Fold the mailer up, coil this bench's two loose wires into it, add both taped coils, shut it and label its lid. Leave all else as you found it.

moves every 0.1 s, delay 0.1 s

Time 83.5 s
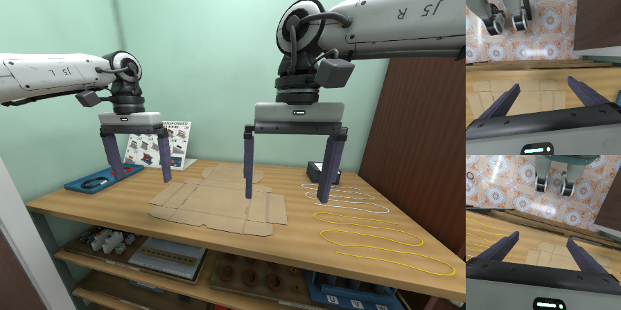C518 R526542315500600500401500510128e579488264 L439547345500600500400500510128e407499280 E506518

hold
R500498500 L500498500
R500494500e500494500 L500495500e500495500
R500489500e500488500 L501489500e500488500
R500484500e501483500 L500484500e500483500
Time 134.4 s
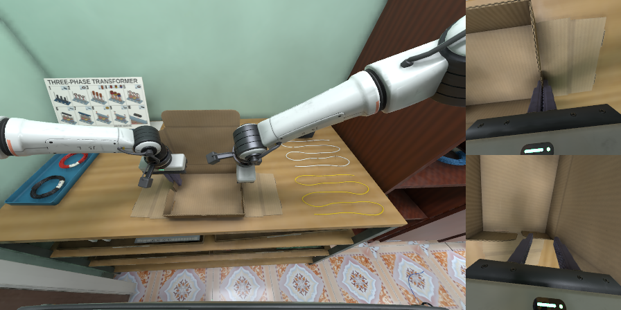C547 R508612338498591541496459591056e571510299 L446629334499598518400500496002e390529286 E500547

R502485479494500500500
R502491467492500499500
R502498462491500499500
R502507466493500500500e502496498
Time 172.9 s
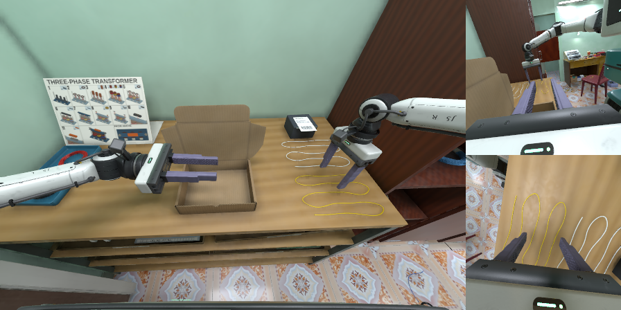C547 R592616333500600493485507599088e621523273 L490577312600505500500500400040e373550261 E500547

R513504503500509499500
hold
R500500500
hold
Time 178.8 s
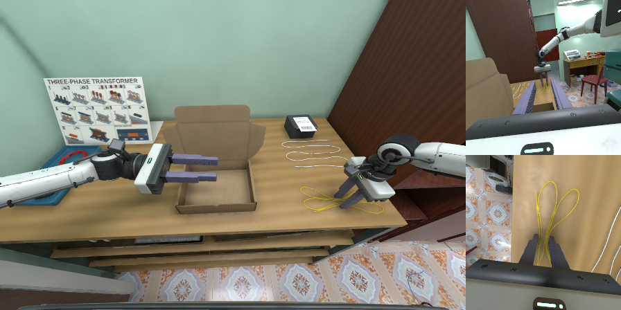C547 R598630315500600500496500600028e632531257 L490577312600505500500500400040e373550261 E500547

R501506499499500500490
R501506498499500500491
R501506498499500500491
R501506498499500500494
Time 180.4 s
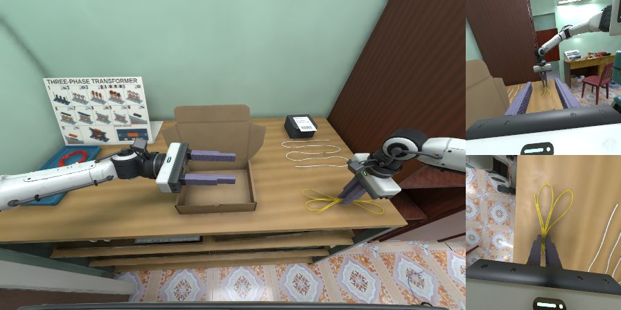C547 R598623315500600499496501600010e633529253 L507577313600505500500500400072e382554272 E500547

R497457500500498500500 L533500500e519508518
R492455500499494500500 L523501500e514505513
R480462499499486500500 L512500500
R468471499500477500500
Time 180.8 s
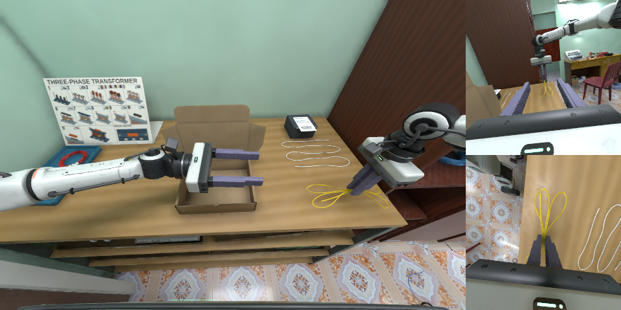C547 R596607315500600500492500600010e633527251 L519577313600505500500500400072e387556278 E500547

R460477499500471500500
R457480498500468500500 L499501500
R456481498500467500500
R455481498500468501500
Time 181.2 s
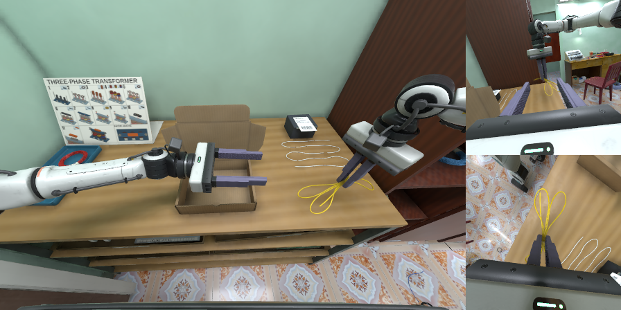C547 R580596314501600500453501588010e630522258 L520577313600505500500500400072e388556279 E500547

R455481498500468501500
R455482498500468501500e478483526
R454485499500469500500
R451489499500471500500
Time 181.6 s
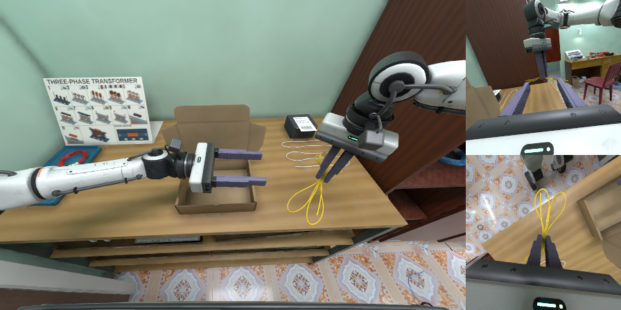C547 R561588313500600500417500555010e622516270 L520577313600505500500500400072e388557278 E500547

R448493500500473501500
R447495500500475501500e463491530
R447497500500478501500e460491528
R446497500500483501500e458493526
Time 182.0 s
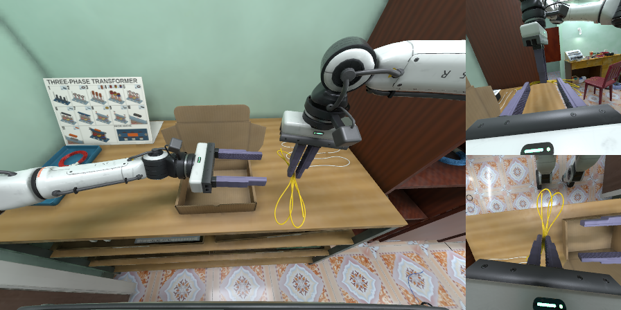C547 R539584313501600500401501517010e607511283 L520577313600505500500500400072e388557278 E500547

R447498501500490501500e456495523
R450499501
R459499500
R470498500
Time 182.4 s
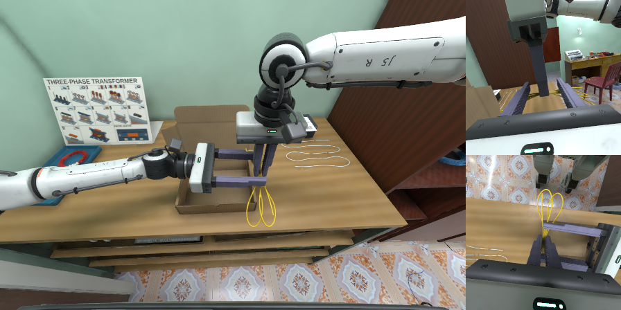C547 R516583313500600500400500500010e588508294 L520577313600505500500500400072e388557278 E500547

R484489500
R495480500
R501476500
R501476500 L500500500
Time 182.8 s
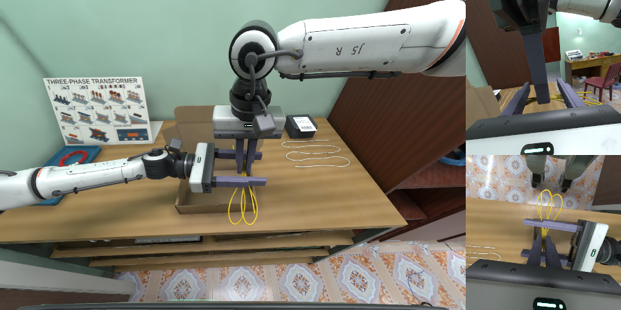C547 R507578313500600500400500500010e581505295 L520577313600505500500500400072e388557279 E500547

R500475501
R500478500
R501487500
R500496500
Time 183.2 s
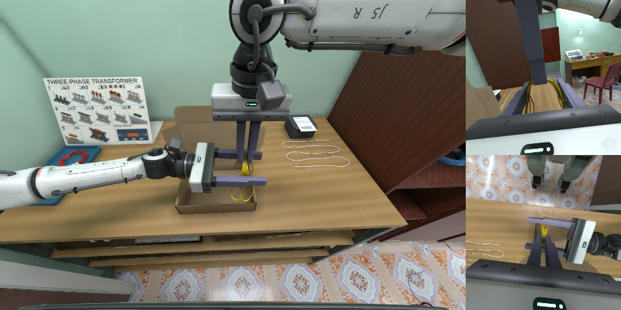C547 R508569313500600500400500500010e581502294 L520577313600505500500500400072e388556278 E500547

hold
R500500500
hold
L500500500500500500490
L500500500500500500490
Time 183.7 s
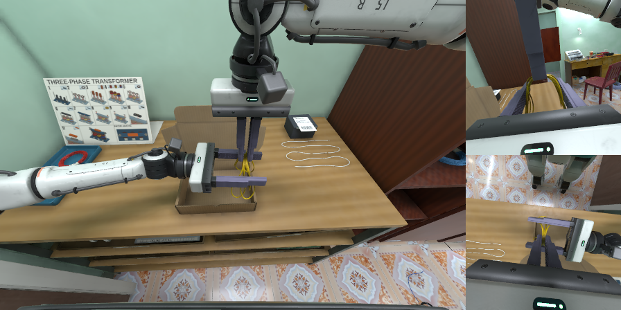C547 R508568313500600500400500500010e580502294 L520577313600505500500500400072e388557278 E500547

L500500500500500500490
L500500500500500500490
L500500500500500500490
L500499500500500500490
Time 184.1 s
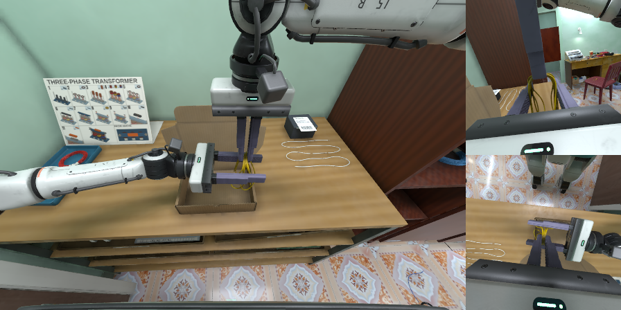C547 R508567313500600500400500500010e580502293 L520577313600505500500500400053e388557278 E500547

L500499500500500500490
L500499500500500500490
L500499500500500500490
L500499500500500500490
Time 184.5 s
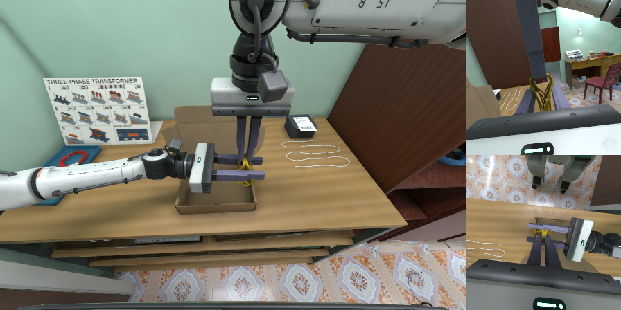C547 R508567313500600500400500500010e580502293 L520577313600505500500500400034e388557278 E500547

L501499500500500500490
L501499500500500500490
L500499500500500500490
L500500500500500500497
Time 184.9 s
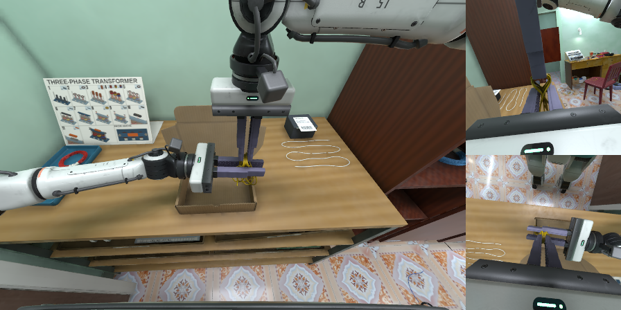C547 R508567313500600500400500500010e580502293 L520577313600505500500500400016e388557278 E500547

hold
hold
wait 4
L500499500500500500540
L500499500500500500540
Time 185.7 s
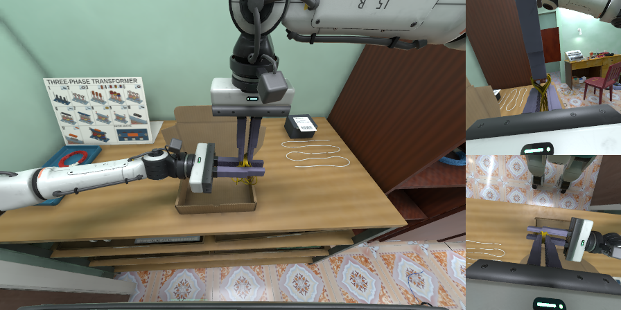C547 R508567313500600500400500500010e580502293 L520577313600505500500500400014e388557278 E500547

L500499500500500500540
L500500500500500500540
L500501500500500500524
hold
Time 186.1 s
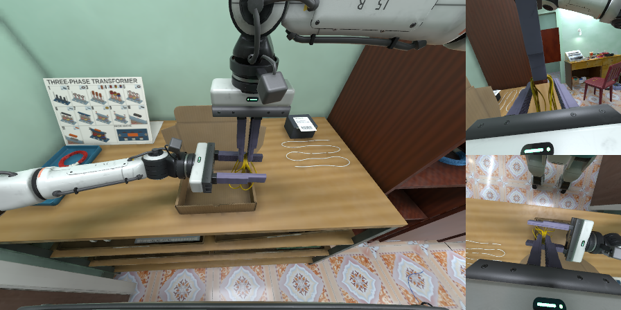C547 R508568313500600500400500500010e580502293 L520577313600505500500500400054e388557278 E500547

hold
hold
hold
hold
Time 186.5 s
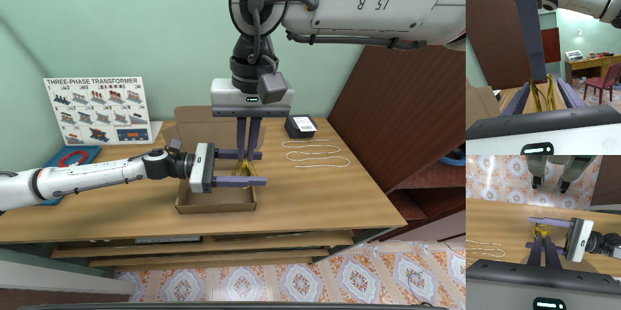C547 R508568313500600500400500500010e580502293 L520577313600504500500500400072e388557278 E500547

L497500500
L485500500
R499503501502500500500 L471500500
R494514506507499500500e496498500 L459500500
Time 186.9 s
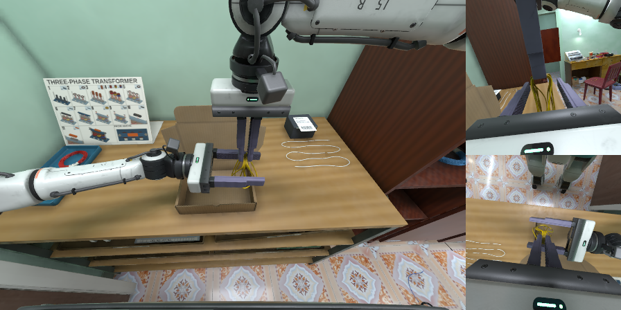C547 R508568313500600500400500500010e580502293 L518577313600505500500500400072e386557277 E500547

R488526513514498500500 L452500500
R484537518520497500500 L449500500
R483544520524497500500 L449501500e480485474
R487548517527498501500 L449501501
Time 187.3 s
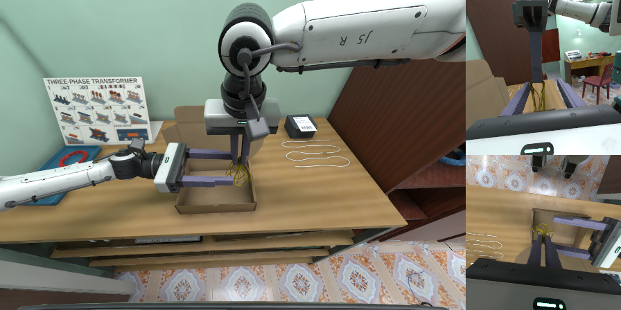C547 R503578318500598519400500498010e577502294 L498577313600505500500500400072e376552265 E500547

R492549512528499502500 L449500501
R496547507526499502500 L450500500
R498542502523499501500 L454500500
R499535495516499501500 L463500500
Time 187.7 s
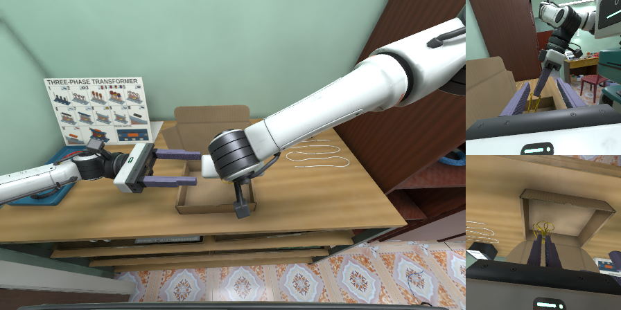C547 R499602324498581559400501496010e562510300 L473577313600505500500500400072e368546252 E500547

R499529490508500501500 L474500500
R501525488503500501500 L488500500
R501523488 L497500501
R501522489
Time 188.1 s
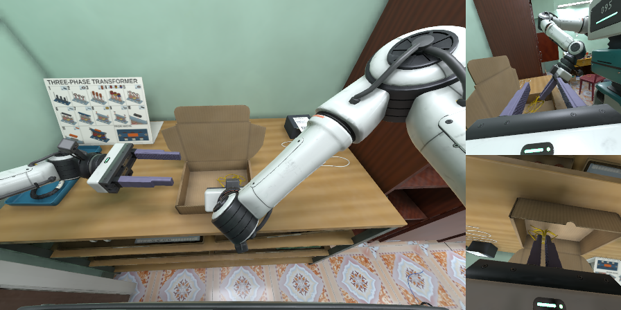C547 R499613320497573568400500495010e555518301 L464577313600504500500500400072e367545250 E500547

R501519491
R501511495
R500503499500500500500
hold
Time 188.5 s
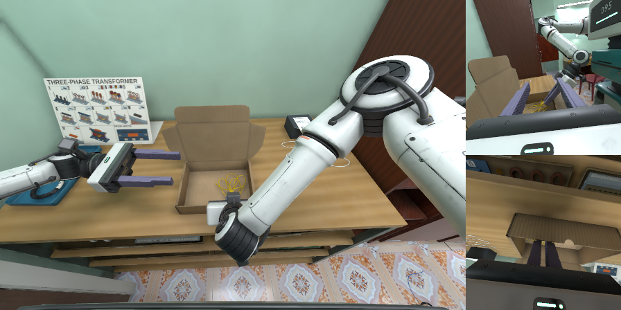C547 R500621316497573568400500495010e552524302 L464577313600504500500500400072e367546250 E500547

hold
R500500500500500500524
hold
hold
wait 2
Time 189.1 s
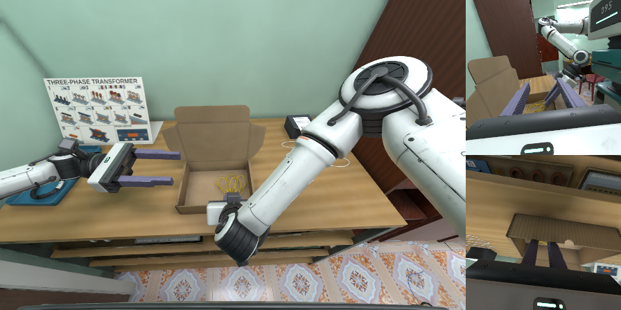C547 R500621316497573568400500495033e552525302 L464577313600504500500500400072e367546250 E500547

hold
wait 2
R500498499499500500500
R500490496495500500500
R501480494491500499500
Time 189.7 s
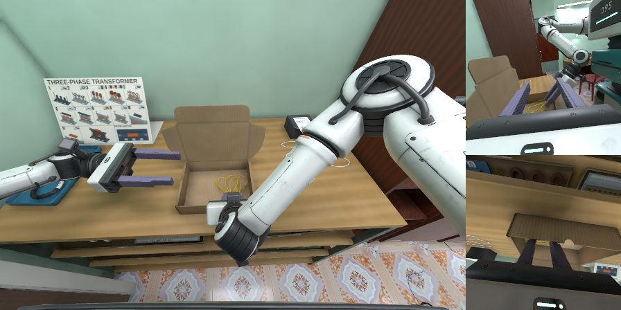C547 R500620316497574567400500495034e552524302 L464577313600504500500500400072e367545250 E500547

R503472497486500499500
R506467500482500499500
R511464504480501499500
R518465507481502500500
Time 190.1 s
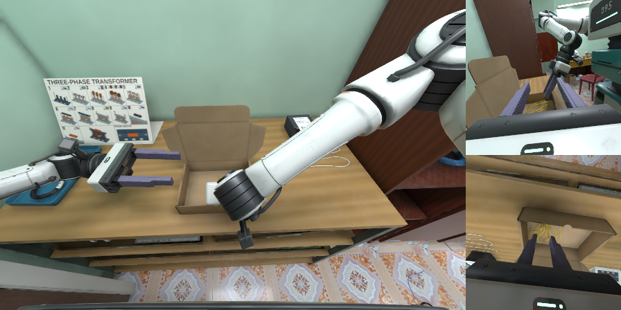C547 R502607315498587549400500495034e564512300 L464577313600504500500500400072e367546250 E500547

R531476511488503502500
R544489514495505502500
R551497515499506502500
R552498515500506502500
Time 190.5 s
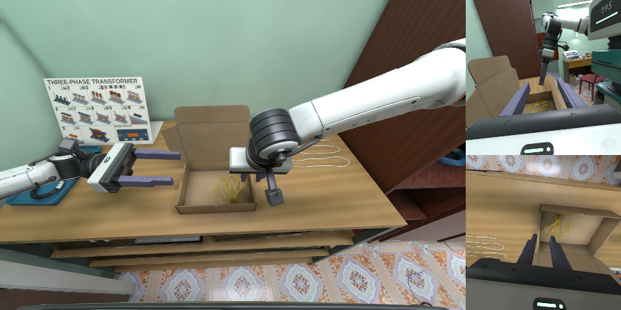C547 R517598320498594535400497501034e585507294 L464577313600504500500500400072e367546250 E500547

R552497516501506502500
R552497516501507502500
R552497516501507502500e539506470
R552497516501506501500
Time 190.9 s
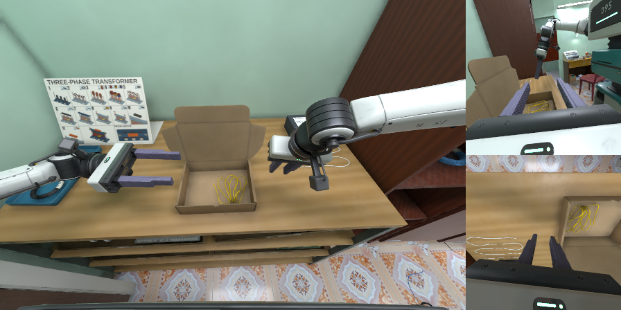C547 R539597327497593536401493511034e607510283 L464577313600504500500500400072e367545250 E500547

R551497517501506501500
R551499519502507500500
R549502524503507498500
R546504529504506496500e510506489
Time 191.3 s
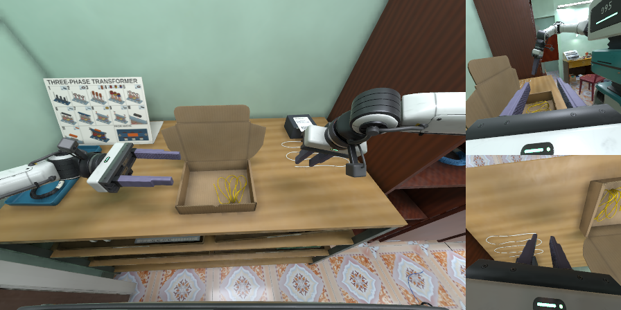C547 R562596335499592538402491520034e621514270 L464577313600504500500500400072e367545250 E500547

R545506532505506495500e506507494
R545507534506506495500e506513496
R545507533506506495500e504514499
R545506533506506495500e501510502
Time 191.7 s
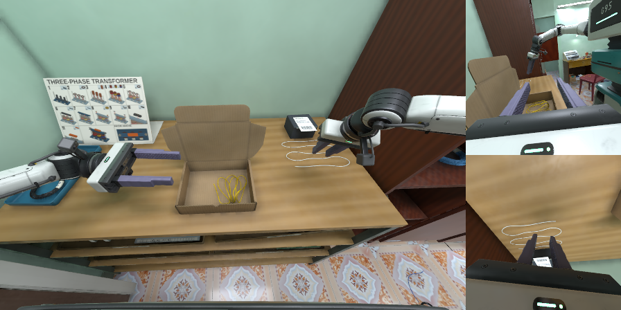C547 R582599349509589544404496528034e625518266 L464577313600504500500500400072e367545250 E500547

R544506533506506494500e498506505
R544507533506506494500e497505506
R544506534506506495500e495506509
R545506533506506495500e495507509
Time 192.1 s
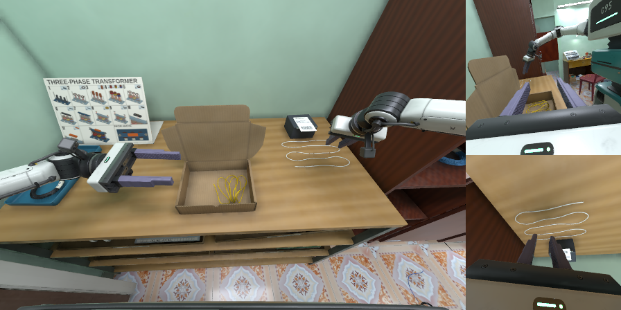C547 R601602364520584550407500536034e625522268 L464577313600504500500500400072e367545250 E500547

R545506533506505495500e493508512
R543506534506505495500e490507515
R540508534506505495500
R534511535506505495500
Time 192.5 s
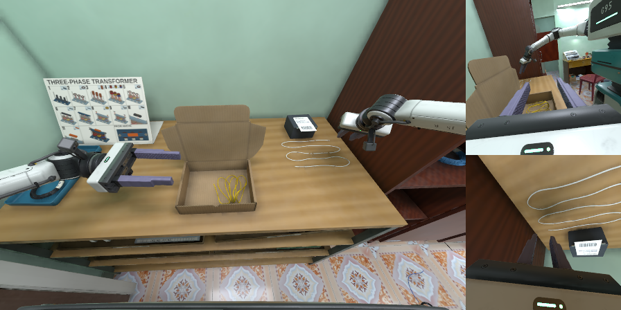C547 R621605378530578555410504544034e621525273 L464577313600504500500500400072e367545250 E500547

R522518537
R509523538502501499500
R501522533
R497517524
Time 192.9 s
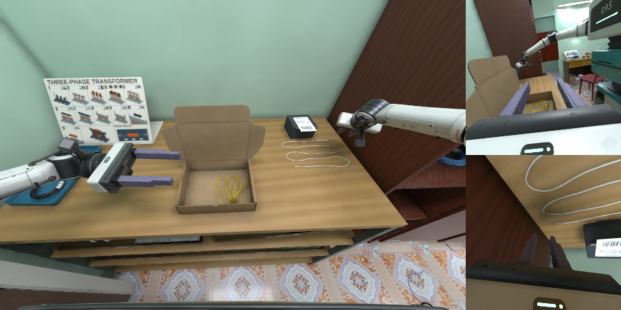C547 R630614395535575556412505547034e608536287 L464577313600505500500500400072e367545250 E500547

R497508512
R497502504
hold
hold
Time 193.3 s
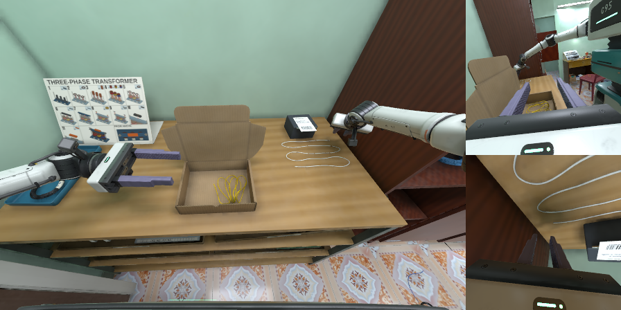C547 R629616398535574557412505547034e604539290 L464577313600504500500500400072e367545250 E500547

hold
hold
R500500500500501500540
R500500500500501500540
R500500500500500500540
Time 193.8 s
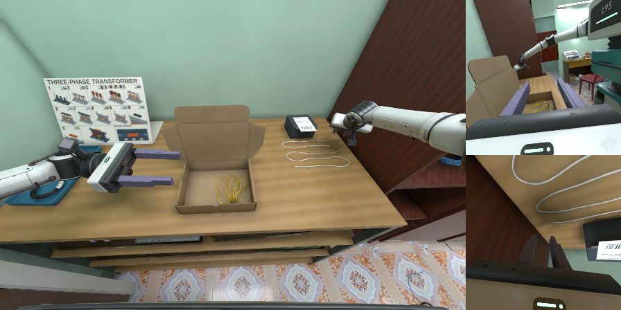C547 R629616398535574557412505548034e604539290 L464577313600504500500500400072e367545250 E500547

R500500500500500500540
R500500500500500500540
R500500500500500500540
R500500500500500500540
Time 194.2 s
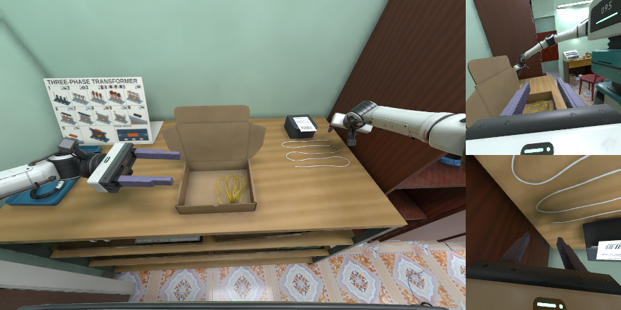C547 R629616398535574557412505548074e604539290 L464577313600504500500500400072e367545250 E500547

R500500500500500500540
R500500500500500500534
hold
hold
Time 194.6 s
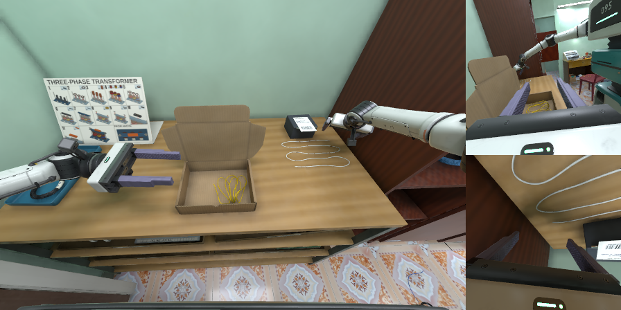C547 R629616398535574557412505548128e604539290 L464577313600504500500500400072e367545250 E500547

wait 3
R500502500
R500511500501500499500
R500519500502500499500
R500522500503500499500
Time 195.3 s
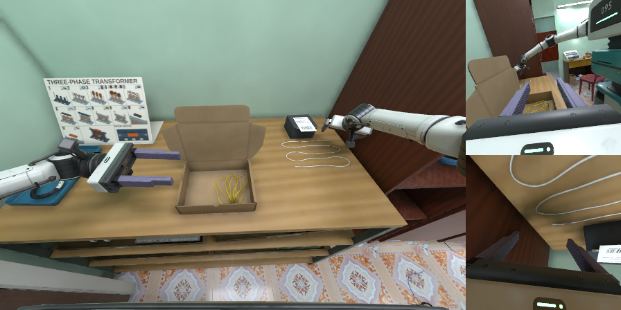C547 R629620398536573558412505548128e603541290 L464577313600504500500500400072e367545250 E500547

R499520500503500499500
R499516500
R499511498500499500500
R495507489496499502500
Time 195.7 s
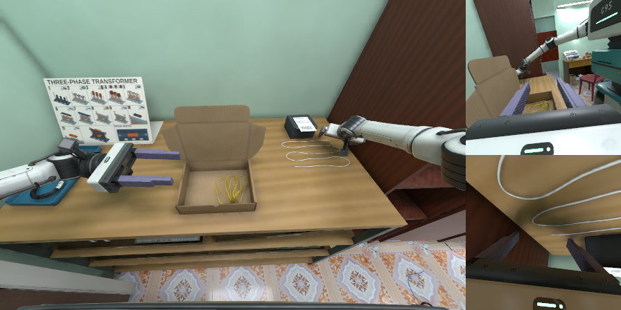C547 R628628398536571560412505548128e602545290 L464577313600504500500500400072e367545250 E500547

R490503479492501504500
R483503476491505505500
R479503477491509504500
R477503479492513504500
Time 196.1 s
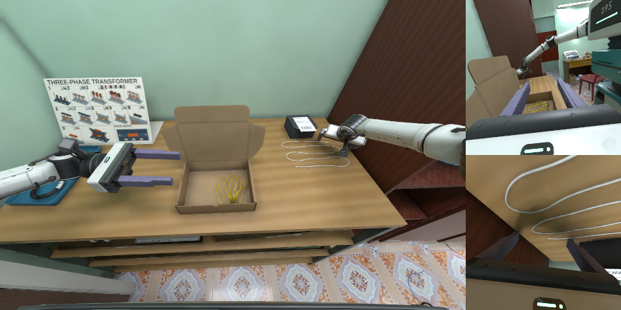C547 R624628390535579551415504552128e605542289 L464577313600504500500500400072e367546250 E500547

R475502480492514504500
R473503480491511506500
R473503480489506508500
R475503477487502509500
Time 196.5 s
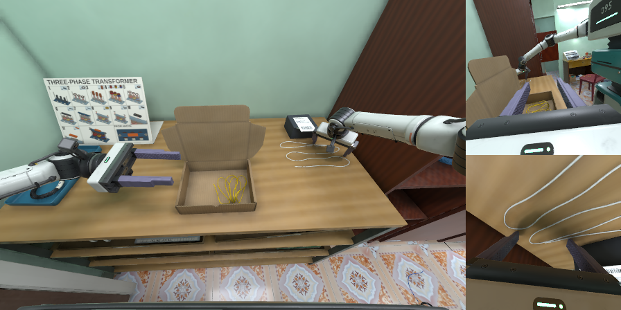C547 R614628382537586535426505567128e602539291 L464577313600504500500500400072e367546250 E500547

R479504475487501510500
R488504471487500510500
R497504468487499510500
R502504466487499510500
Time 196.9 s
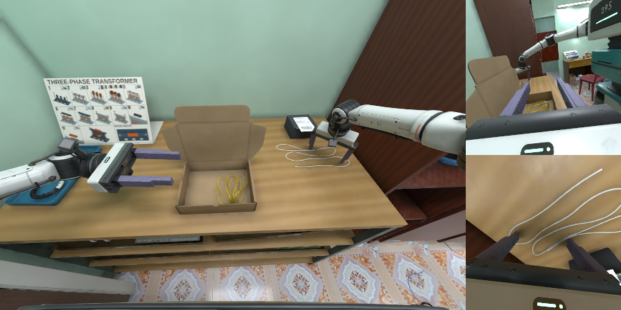C547 R607629371524596518426505567128e603538290 L464577313600504500500500400072e367545250 E500547

R503504466487499510500
R503503467489499508500
R503503468492501505500
R500503469493507505500e512495491
